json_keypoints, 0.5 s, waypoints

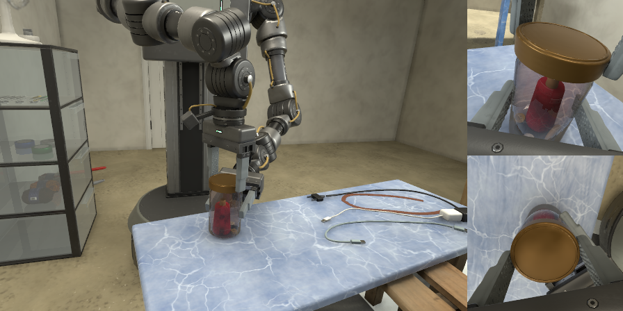R 599 -6 126, 0 0 -100, -88 -48 0, 74. L 596 -4 57, 79 -56 -25, -57 -82 1, 68. Camera 1137 -146 352, -92 26 -30, 26 96 4
{"right": {"points": [598.7, -5.8, 245.8, 639.9, 16.4, 125.8, 558.0, -28.7, 125.7]}, "left": {"points": [500.9, 62.5, 87.0, 570.6, -40.3, 57.2, 621.2, 31.7, 56.5]}}

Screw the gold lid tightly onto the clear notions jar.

{"right": {"points": [598.9, -6.3, 241.3, 629.3, -22.7, 121.2, 567.8, 9.1, 121.3]}, "left": {"points": [500.8, 62.0, 86.7, 576.0, -33.2, 56.6, 615.9, 23.9, 56.4]}}
